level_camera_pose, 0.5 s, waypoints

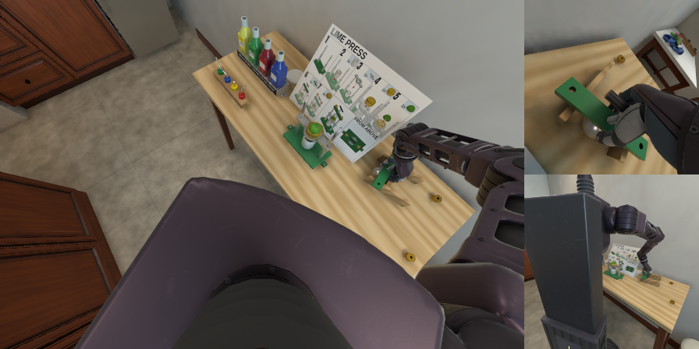R 477 625 227, -15 98 13, 76 19 -62, 36, tips 13 13 105, 18 61 106, 4 61 105, -10 61 103, -23 64 92. Base. Camera 682, 0 95 31, 100 0 0
R619656307485598513576519438036t500500500i500500500m500500500r500500500l500500500 B500500500

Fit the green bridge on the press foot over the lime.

R619656307485598513576520438013t502525493i500485496m500493498r500494499l500492500
